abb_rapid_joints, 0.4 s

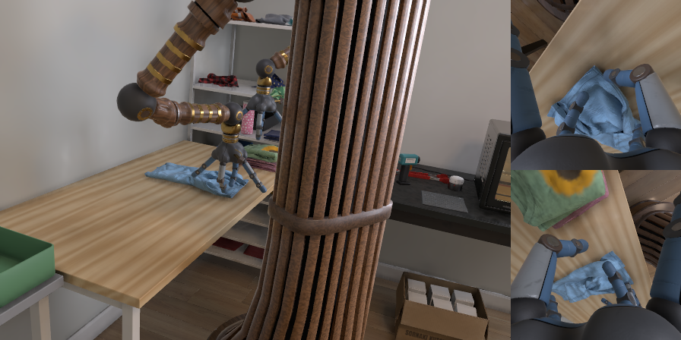R joints 41 86 -127 110 72 -57 -66, 567 -192 963, 0 0 -100, -78 62 0, 43, tips 0 -31 179, 144 0 159, 0 32 179, -146 0 157. L joints 61 41 -131 114 28 -82 22, 375 63 826, 3 -5 -100, -59 80 -6, 44, tips 0 32 179, 144 0 160, 0 -32 179, -144 0 160. Torso joints 557. Base. Camera -981 888 1427, 78 -54 -32, -54 -83 9
T_ROB_R: MoveAbsJ [41.4,86.2,-126.6,109.7,71.6,-57.5,-66.5], vmax, fine, tool0;
T_ROB_R: g_MoveTo 43.4;
T_ROB_R: Set_thumb [0.0,-31.5,178.8];
T_ROB_R: Set_index [144.3,0.0,159.2];
T_ROB_R: Set_middle [-0.1,31.5,178.8];
T_ROB_R: Set_ring [-146.0,0.0,157.5];
T_ROB_L: MoveAbsJ [61.2,41.2,-131.3,114.4,28.4,-82.0,22.1], vmax, fine, tool0;
T_ROB_L: g_MoveTo 44.3;
T_ROB_L: Set_thumb [0.0,32.0,179.0];
T_ROB_L: Set_index [143.7,0.0,159.7];
T_ROB_L: Set_middle [0.4,-31.9,178.9];
T_ROB_L: Set_ring [-143.9,0.0,159.5];
Set_torso [556.9];
Set_base [0.0,0.0,0.0];

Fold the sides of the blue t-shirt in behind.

T_ROB_R: g_MoveTo 43.6;
T_ROB_R: Set_thumb [0.0,-31.0,178.8];
T_ROB_R: Set_index [146.5,0.0,157.1];
T_ROB_R: Set_middle [0.0,31.6,178.7];
T_ROB_R: Set_ring [-145.8,0.0,157.4];
T_ROB_L: MoveAbsJ [61.3,41.1,-131.7,113.8,28.2,-81.4,22.1], vmax, fine, tool0;
T_ROB_L: Set_thumb [0.0,32.0,179.5];
T_ROB_L: Set_index [146.8,0.0,156.6];
T_ROB_L: Set_middle [0.3,-32.1,178.9];
T_ROB_L: Set_ring [-146.9,0.0,156.5];
